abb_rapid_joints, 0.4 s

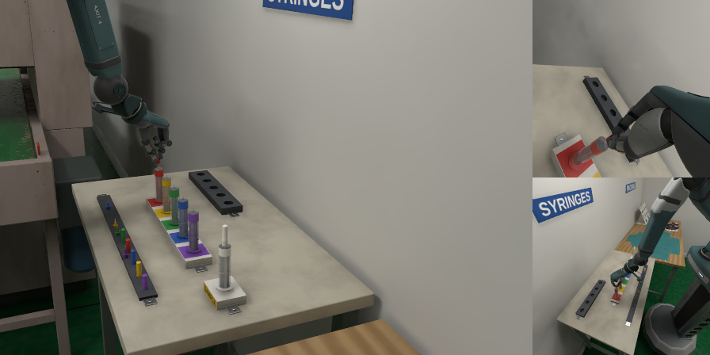R joints -5 43 123 -29 -1, 570 60 152, 10 -1 -99, 99 11 10, 0, tips 15 40 124, 17 56 126, 6 44 70. Torso joints 799. Base. Camera -145 -1120 597, 64 69 -34, 74 -67 3
MoveAbsJ [-5.2,43.3,123.1,-29.3,-1.4], vmax, fine, tool0;
g_MoveTo 0.0;
Set_thumb [14.9,39.6,124.1];
Set_index [16.6,56.2,125.5];
Set_middle [6.1,44.0,69.6];
Set_torso [798.6];
Set_base [0.0,0.0,0.0];

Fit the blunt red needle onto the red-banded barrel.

MoveAbsJ [-5.3,44.1,122.6,-29.4,-2.1], vmax, fine, tool0;
Set_thumb [15.4,42.2,123.5];
Set_index [16.3,53.0,125.4];
Set_middle [6.0,43.9,70.1];
